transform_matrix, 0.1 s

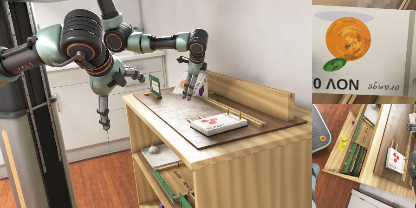R 297 -96 211, -11 70 -70, 35 69 63, 126, tips 0 -75 146, 12 74 147, -12 74 147. L 353 484 116, -22 57 -79, 26 81 52, 126, tips 0 88 137, 12 -88 137, -12 -89 137. Base. Camera 616 -704 390, -34 90 -28, 94 33 -10
right matrix: -0.930 0.351 -0.110 0.297 0.177 0.689 0.703 -0.096 0.323 0.634 -0.703 0.211; gripper: 0.126; thumb: 0.000 -0.075 0.146; index: 0.012 0.074 0.147; middle: -0.012 0.074 0.147
left matrix: -0.941 0.260 -0.215 0.353 0.094 0.814 0.573 0.484 0.324 0.519 -0.791 0.116; gripper: 0.126; thumb: 0.000 0.088 0.137; index: 0.012 -0.088 0.137; middle: -0.012 -0.089 0.137
base: 0.000 0.000 0.000

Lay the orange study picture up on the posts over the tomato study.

right matrix: -0.929 0.352 -0.111 0.298 0.176 0.687 0.705 -0.099 0.324 0.636 -0.701 0.210
left matrix: -0.941 0.261 -0.216 0.354 0.093 0.812 0.576 0.482 0.326 0.522 -0.788 0.117; thumb: 0.000 0.078 0.143; index: 0.012 -0.081 0.141; middle: -0.012 -0.079 0.142
base: 0.011 -0.031 -0.014
